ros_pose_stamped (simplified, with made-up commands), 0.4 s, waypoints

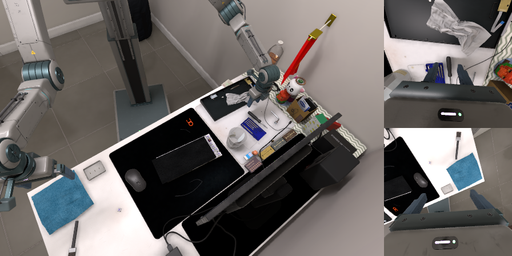R 725 -239 1084, 0 0 -100, 0 -100 0, 110. L 453 600 854, 0 0 -100, -32 95 0, 47. Camera 952 102 1720, -43 16 -89, 23 97 6
right_pose: {position: {x: 0.7247, y: -0.2390, z: 1.0840}, orientation: {x: 1.000, y: 0.000, z: 0.000, w: 0.001}}
right_gripper: {position: 0.1100}
left_pose: {position: {x: 0.4525, y: 0.6001, z: 0.8541}, orientation: {x: 0.162, y: -0.987, z: 0.000, w: 0.001}}
left_gripper: {position: 0.0470}

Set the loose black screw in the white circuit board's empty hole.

right_pose: {position: {x: 0.7250, y: -0.2388, z: 1.0839}, orientation: {x: 1.000, y: 0.000, z: 0.000, w: 0.001}}
left_pose: {position: {x: 0.4648, y: 0.6621, z: 0.8122}, orientation: {x: 0.162, y: -0.987, z: 0.000, w: -0.003}}
left_gripper: {position: 0.0173}
